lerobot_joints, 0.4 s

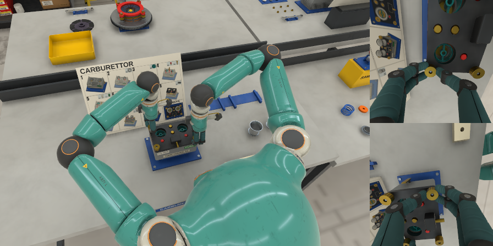R joints 116 63 -73 133 -76 87 120, 341 -105 130, 0 -1 -100, -91 41 0, 13, tips 0 -16 145, 12 15 146, -12 14 146. L joints 111 39 -67 93 -86 98 -121, 480 8 131, 0 1 -100, -94 34 1, 13, tips 0 16 145, 12 -14 146, -12 -15 146. Torso joints 414. Base. Camera -35 287 932, 45 -40 -80, -60 -80 6
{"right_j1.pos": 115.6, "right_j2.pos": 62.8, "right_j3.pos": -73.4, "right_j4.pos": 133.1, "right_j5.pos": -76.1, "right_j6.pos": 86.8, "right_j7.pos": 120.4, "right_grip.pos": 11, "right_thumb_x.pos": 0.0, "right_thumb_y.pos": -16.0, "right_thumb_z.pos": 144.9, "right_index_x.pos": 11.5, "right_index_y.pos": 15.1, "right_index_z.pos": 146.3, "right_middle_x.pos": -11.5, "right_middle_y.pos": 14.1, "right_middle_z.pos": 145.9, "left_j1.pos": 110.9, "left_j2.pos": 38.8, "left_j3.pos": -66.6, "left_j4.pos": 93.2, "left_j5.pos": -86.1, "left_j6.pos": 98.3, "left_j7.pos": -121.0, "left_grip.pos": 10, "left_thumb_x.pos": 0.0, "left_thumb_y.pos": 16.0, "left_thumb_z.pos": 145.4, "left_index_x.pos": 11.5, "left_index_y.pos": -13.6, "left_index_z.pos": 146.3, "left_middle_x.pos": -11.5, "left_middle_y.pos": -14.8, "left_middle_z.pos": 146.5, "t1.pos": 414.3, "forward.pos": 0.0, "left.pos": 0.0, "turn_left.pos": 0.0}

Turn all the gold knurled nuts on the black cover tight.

{"right_j1.pos": 117.5, "right_j2.pos": 63.8, "right_j3.pos": -75.8, "right_j4.pos": 133.8, "right_j5.pos": -75.8, "right_j6.pos": 84.7, "right_j7.pos": 164.4, "right_grip.pos": 0, "right_thumb_x.pos": 0.0, "right_thumb_y.pos": -1.2, "right_thumb_z.pos": 138.9, "right_index_x.pos": 11.5, "right_index_y.pos": 2.6, "right_index_z.pos": 141.4, "right_middle_x.pos": -11.5, "right_middle_y.pos": 4.0, "right_middle_z.pos": 142.8, "left_j1.pos": 110.7, "left_j2.pos": 38.9, "left_j3.pos": -66.4, "left_j4.pos": 93.2, "left_j5.pos": -86.2, "left_j6.pos": 98.1, "left_j7.pos": -166.2, "left_grip.pos": 0, "left_thumb_x.pos": 0.0, "left_thumb_y.pos": 0.3, "left_thumb_z.pos": 139.0, "left_index_x.pos": 11.5, "left_index_y.pos": -2.7, "left_index_z.pos": 142.3, "left_middle_x.pos": -11.5, "left_middle_y.pos": -2.3, "left_middle_z.pos": 141.9, "t1.pos": 414.8, "forward.pos": 0.0, "left.pos": 0.0, "turn_left.pos": 0.0}
